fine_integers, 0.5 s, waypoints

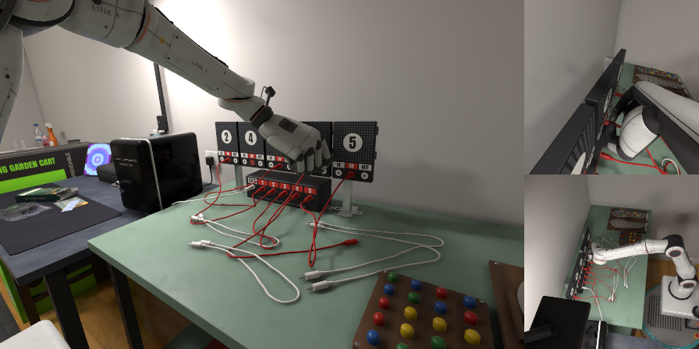R 743 -89 900, 44 0 -90, -1 -100 0, 0, tips 24 54 155, 26 79 157, 9 64 89, -14 61 80, -32 59 72. Base. Camera 125 -385 1097, 77 58 -28, 59 -81 -6
74314,-8876,90014,-30576,221,-7168,0,2363,5376,15458,2602,7882,15731,942,6403,8937,-1414,6084,7989,-3156,5885,7241,0,0,0

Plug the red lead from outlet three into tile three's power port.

74704,-8769,90144,-30569,147,-7232,0,2946,7882,14065,3083,5490,14134,940,6427,9001,-1434,6140,8009,-3041,5900,7312,5,4,1
